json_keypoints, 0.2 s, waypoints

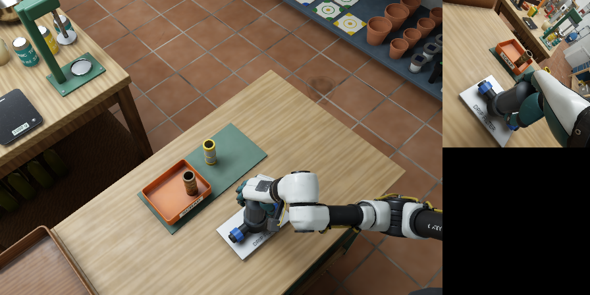R 446 -386 984, -1 -1 -100, 88 -47 0, 60, tips 15 9 124, 21 84 126, 4 84 126, -13 84 122, -28 86 109. Base. Camera 472 69 2012, 6 -53 -84, -100 -3 -5
{"arm": {"points": [446.4, -385.3, 1104.3, 410.5, -367.3, 984.4, 480.8, -404.9, 984.2], "thumb": [15.4, 9.4, 124.4], "index": [21.0, 84.1, 125.5], "middle": [4.0, 84.1, 125.5], "ring": [-12.8, 84.4, 121.6], "little": [-28.1, 86.2, 109.3]}, "base": [0.0, 0.0, 0.000]}

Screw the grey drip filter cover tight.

{"arm": {"points": [444.4, -384.6, 1104.8, 404.2, -383.0, 984.9, 483.7, -385.9, 984.6], "thumb": [15.5, 9.5, 124.4], "index": [21.0, 83.8, 125.5], "middle": [4.0, 83.2, 125.5], "ring": [-12.8, 84.8, 121.6], "little": [-28.0, 86.3, 109.3]}, "base": [0.0, 0.1, 0.000]}
